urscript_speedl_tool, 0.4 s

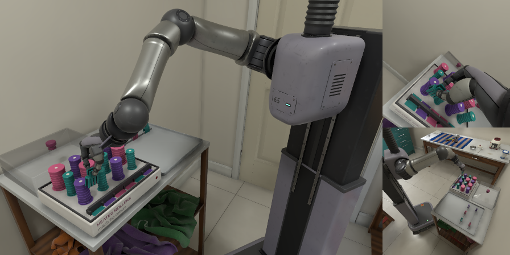R -240 362 493, -19 98 -5, -83 -13 54, 3, tips 13 28 104, 14 49 105, 5 38 53, -8 36 47. Base. Camera 521, 0 45 89, 100 -1 0

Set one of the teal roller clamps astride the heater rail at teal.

speedl(in_tool([0.002, -0.016, 0.059, -0.01, 0.01, 0.00]), a=5)
rq_move(255)
set_thumb([0.000, 0.000, 0.000])
set_index([0.000, 0.000, 0.000])
set_middle([0.000, 0.000, 0.000])
set_ring([0.000, 0.000, 0.000])
set_base([0.000, 0.000, 0.000])
